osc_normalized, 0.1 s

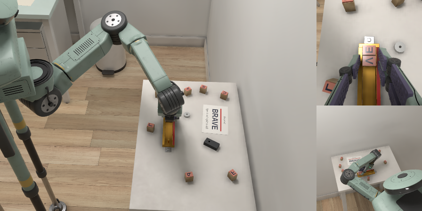R 666 -91 46, 19 48 -86, 93 -38 0, 33. Base. Camera 313 -937 1052, 24 65 -72, 94 -34 0

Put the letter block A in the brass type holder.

[0.000, 0.003, 0.034, 0.004, 0.000, 0.000, 0.33, 0.000, 0.000, 0.000]
